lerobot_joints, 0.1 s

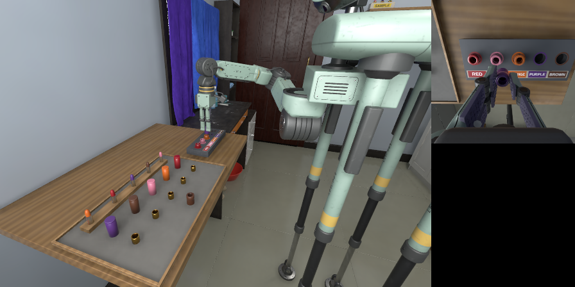R joints 81 103 -71 122 -69 98 -132, 586 -109 106, 0 1 -100, -4 -100 -1, 20. Torso joints 555. Base. Camera 313 681 419, 25 -87 -43, -96 -29 1
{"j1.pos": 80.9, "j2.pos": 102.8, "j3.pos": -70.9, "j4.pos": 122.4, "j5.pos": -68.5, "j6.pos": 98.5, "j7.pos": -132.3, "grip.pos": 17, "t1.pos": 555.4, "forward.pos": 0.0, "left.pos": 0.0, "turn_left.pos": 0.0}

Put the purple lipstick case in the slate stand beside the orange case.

{"j1.pos": 84.6, "j2.pos": 101.0, "j3.pos": -72.1, "j4.pos": 118.5, "j5.pos": -71.6, "j6.pos": 100.1, "j7.pos": -140.3, "grip.pos": 13, "t1.pos": 555.1, "forward.pos": 0.0, "left.pos": -0.1, "turn_left.pos": 0.0}
